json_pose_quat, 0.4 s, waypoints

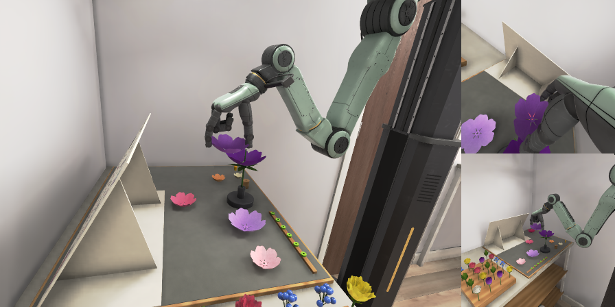R 507 237 230, 0 1 -100, 93 38 1, 68, tips 19 -6 149, 19 109 150, 8 53 83, -13 50 73. Base. Camera 437 836 391, 9 -95 -31, -99 -13 9
{"arm": {"position": [0.507, 0.237, 0.230], "rotation": [0.000, -0.558, -0.830, -0.003], "gripper": 0.068, "thumb": [0.019, -0.006, 0.149], "index": [0.019, 0.109, 0.150], "middle": [0.008, 0.053, 0.083], "ring": [-0.013, 0.050, 0.073]}, "base": [0.000, 0.000, 0.000]}

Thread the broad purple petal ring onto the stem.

{"arm": {"position": [0.503, 0.187, 0.241], "rotation": [0.001, -0.559, -0.829, 0.002], "gripper": 0.053, "thumb": [0.019, -0.003, 0.149], "index": [0.019, 0.106, 0.150], "ring": [-0.013, 0.049, 0.074]}}
